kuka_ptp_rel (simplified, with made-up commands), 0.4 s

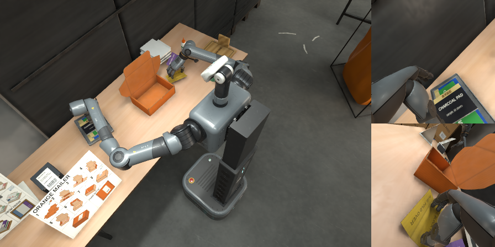R joints 23 50 -18 101 80 -73 -51, 577 -238 918, 14 -1 -99, 25 97 2, 67, tips 17 5 124, 27 89 125, 6 89 124, -16 89 121. L joints 46 72 -36 86 72 -61 15, 683 414 1051, 0 0 -100, -99 10 0, 96, tips 17 19 118, 30 -110 122, 6 -113 122, -19 -113 118. Torso joints 688. Base. Camera -306 580 2237, 37 -36 -86, -74 -67 -4

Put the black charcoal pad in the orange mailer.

R: PTP_REL {A1 0.15, A2 0.77, A3 0.64, A4 -0.59, A5 4.29, A6 -3.40, A7 -6.98}
R: GRIP(70.0)
R: SET_thumb({thumb_x -0.7, thumb_y -0.9, thumb_z -1.1})
L: PTP_REL {A1 -0.05, A2 0.05, A3 0.04, A4 0.03, A5 0.04, A6 0.03, A7 -0.02}
